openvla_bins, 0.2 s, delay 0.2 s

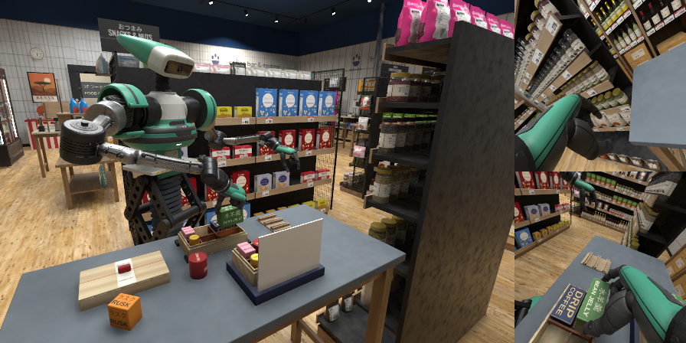R -98 132 946, -19 81 55, 85 -14 51, 56, tips 15 -1 125, 16 96 125, 6 45 63, -10 43 56, -22 42 51. L 184 -15 1349, 30 95 9, -82 21 53, 27, tips 15 -18 125, 15 -76 126, 6 -43 74, -10 -40 66, -21 -39 59. Base. Camera 518, 1 -97 -26

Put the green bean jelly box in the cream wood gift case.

128 134 128 129 129 131 109 130 128 128 128 128 128 128 128 128 128 128 128 128 128 128 128 128 128 128 128 128 72 128 128 128 128 128 128 128 128 128 128 128 128 128 128 128 128 128 128
